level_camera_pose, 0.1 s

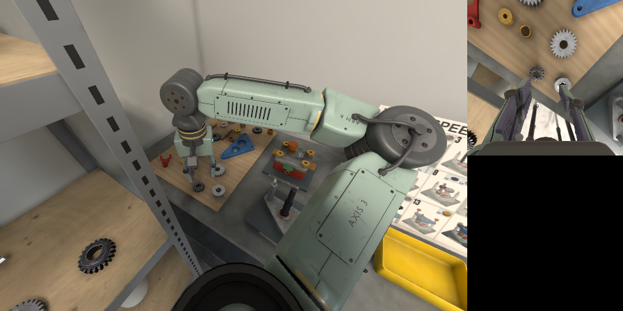R -93 387 330, 0 100 4, 100 0 9, 49. Base. Head 3 44. Camera 491, 0 69 72, 100 0 0
R477597333500600504600500509049 B500500500 E500500

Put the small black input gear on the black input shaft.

R472602335500600501600500498049
